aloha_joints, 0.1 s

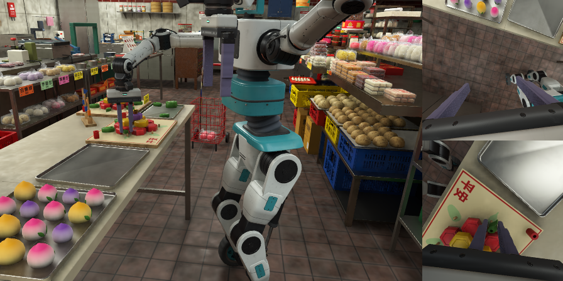R joints 90 29 -108 81 -87 72 -42, 526 -160 49, 0 0 -100, 100 6 0, 27. L joints 9 117 8 113 122 -94 25, 326 407 323, 0 0 -100, 0 -100 0, 128. Torso joints 378. Base. Camera 582 1174 467, -29 -90 -34, -95 30 2
[0.157, 2.045, 0.144, 1.981, 2.125, -1.648, 0.431, 1.00, 1.577, 0.498, -1.888, 1.410, -1.514, 1.256, -0.733, 0.21, 0.378, 0.000, 0.000, 0.000]

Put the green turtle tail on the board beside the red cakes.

[0.157, 2.045, 0.145, 1.981, 2.125, -1.648, 0.431, 1.00, 1.567, 0.496, -1.889, 1.399, -1.519, 1.249, -0.762, 0.21, 0.378, 0.000, 0.000, 0.000]
